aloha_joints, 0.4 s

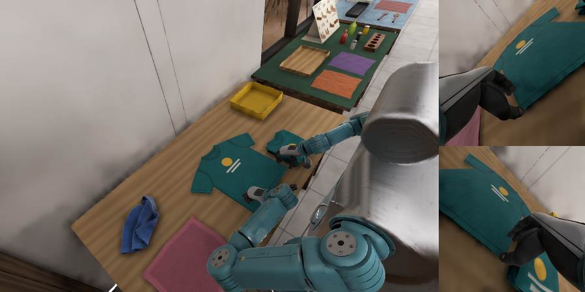R joints 26 47 -58 138 6 -89 69, 359 -174 854, 0 0 -100, 100 -1 0, 39, tips 15 20 124, 21 74 125, 4 74 125. L joints 58 32 -93 131 13 -98 94, 359 79 854, 0 0 -100, -100 1 0, 39, tips 15 -20 124, 21 -74 125, 4 -74 125. Torso joints 320. Base. Camera 163 478 1719, 45 -49 -75, -78 -62 -7
[1.012, 0.554, -1.621, 2.281, 0.220, -1.705, 1.640, 0.41, 0.015, -0.020, 0.124, 0.021, -0.074, 0.125, 0.004, -0.074, 0.125, 0.449, 0.823, -1.007, 2.411, 0.109, -1.553, 1.201, 0.41, 0.015, 0.020, 0.124, 0.021, 0.074, 0.125, 0.004, 0.074, 0.125, 0.320, 0.000, 0.000, 0.000]

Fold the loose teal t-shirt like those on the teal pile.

[1.008, 0.554, -1.656, 2.231, 0.196, -1.651, 1.655, 0.41, 0.015, -0.020, 0.124, 0.022, -0.074, 0.125, 0.004, -0.074, 0.125, 0.430, 0.817, -1.019, 2.360, 0.081, -1.500, 1.203, 0.41, 0.015, 0.019, 0.124, 0.022, 0.074, 0.125, 0.004, 0.075, 0.125, 0.319, 0.000, 0.000, 0.000]
